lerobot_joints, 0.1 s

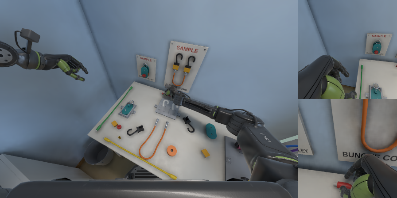R joints 55 32 -81 77 5 -41 125, 652 -129 808, 42 49 -76, 84 -53 12, 8, tips 15 30 123, 16 64 124, 6 44 74, -10 40 65, -21 39 59. L joints 84 81 -66 111 93 -60 47, 477 302 1110, 6 -50 -86, -100 -9 -1, 22, tips 15 -21 124, 15 -73 125, 6 -43 74, -10 -40 66, -22 -39 60. Torso joints 424. Base. Head 0 50. Camera 100 2 1389, 64 0 -77, 0 -100 0
{"right_j1.pos": 55.1, "right_j2.pos": 32.1, "right_j3.pos": -81.0, "right_j4.pos": 77.3, "right_j5.pos": 4.7, "right_j6.pos": -41.2, "right_j7.pos": 125.3, "right_grip.pos": 9, "right_thumb_x.pos": 15.5, "right_thumb_y.pos": 30.5, "right_thumb_z.pos": 123.0, "right_index_x.pos": 15.9, "right_index_y.pos": 63.7, "right_index_z.pos": 123.9, "right_middle_x.pos": 6.4, "right_middle_y.pos": 43.9, "right_middle_z.pos": 73.8, "right_ring_x.pos": -9.9, "right_ring_y.pos": 40.1, "right_ring_z.pos": 65.2, "right_little_x.pos": -21.5, "right_little_y.pos": 39.4, "right_little_z.pos": 59.0, "left_j1.pos": 84.3, "left_j2.pos": 81.0, "left_j3.pos": -66.5, "left_j4.pos": 111.5, "left_j5.pos": 93.4, "left_j6.pos": -59.8, "left_j7.pos": 46.9, "left_grip.pos": 23, "left_thumb_x.pos": 15.0, "left_thumb_y.pos": -21.1, "left_thumb_z.pos": 124.3, "left_index_x.pos": 15.1, "left_index_y.pos": -72.5, "left_index_z.pos": 125.5, "left_middle_x.pos": 6.0, "left_middle_y.pos": -43.4, "left_middle_z.pos": 74.0, "left_ring_x.pos": -10.2, "left_ring_y.pos": -40.5, "left_ring_z.pos": 66.0, "left_little_x.pos": -21.6, "left_little_y.pos": -38.9, "left_little_z.pos": 59.9, "t1.pos": 424.0, "forward.pos": 0.0, "left.pos": 0.0, "turn_left.pos": 0.0, "pan.pos": 0.1, "tilt.pos": 50.0}

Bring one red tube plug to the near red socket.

{"right_j1.pos": 54.0, "right_j2.pos": 31.4, "right_j3.pos": -80.5, "right_j4.pos": 75.6, "right_j5.pos": 2.6, "right_j6.pos": -39.7, "right_j7.pos": 126.0, "right_grip.pos": 0, "right_thumb_x.pos": 16.5, "right_thumb_y.pos": 44.5, "right_thumb_z.pos": 119.0, "right_index_x.pos": 17.9, "right_index_y.pos": 49.7, "right_index_z.pos": 119.9, "right_middle_x.pos": 6.4, "right_middle_y.pos": 43.9, "right_middle_z.pos": 71.8, "right_ring_x.pos": -9.9, "right_ring_y.pos": 40.1, "right_ring_z.pos": 63.2, "right_little_x.pos": -21.5, "right_little_y.pos": 39.4, "right_little_z.pos": 57.0, "left_j1.pos": 84.3, "left_j2.pos": 81.0, "left_j3.pos": -66.5, "left_j4.pos": 111.5, "left_j5.pos": 93.4, "left_j6.pos": -59.8, "left_j7.pos": 46.9, "left_grip.pos": 23, "left_thumb_x.pos": 15.0, "left_thumb_y.pos": -21.3, "left_thumb_z.pos": 124.1, "left_index_x.pos": 14.9, "left_index_y.pos": -71.9, "left_index_z.pos": 125.2, "left_middle_x.pos": 6.1, "left_middle_y.pos": -43.2, "left_middle_z.pos": 74.2, "left_ring_x.pos": -10.2, "left_ring_y.pos": -40.5, "left_ring_z.pos": 66.1, "left_little_x.pos": -20.9, "left_little_y.pos": -39.0, "left_little_z.pos": 59.2, "t1.pos": 424.0, "forward.pos": 0.0, "left.pos": 0.1, "turn_left.pos": 0.0, "pan.pos": 0.1, "tilt.pos": 50.0}
